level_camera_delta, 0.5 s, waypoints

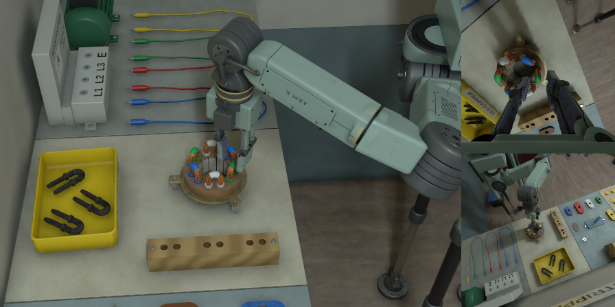R 13 866 853, 0 100 0, 90 0 -44, 32. Base. Camera 977, 1 71 70, 100 -1 0

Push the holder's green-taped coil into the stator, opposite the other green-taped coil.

R521421508486500536526 B500500500
